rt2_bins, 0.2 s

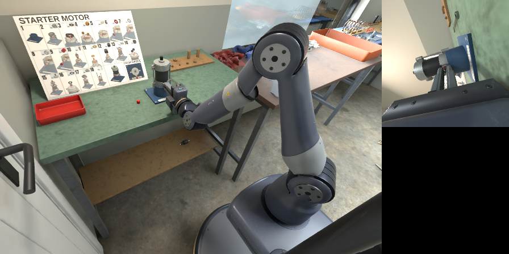R 623 176 917, 100 0 1, 1 2 -100, 9. Base. Camera 2 481 1353, 59 -43 -69, -51 -85 9

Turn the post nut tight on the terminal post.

0 128 128 128 213 128 128 240 128 128 128
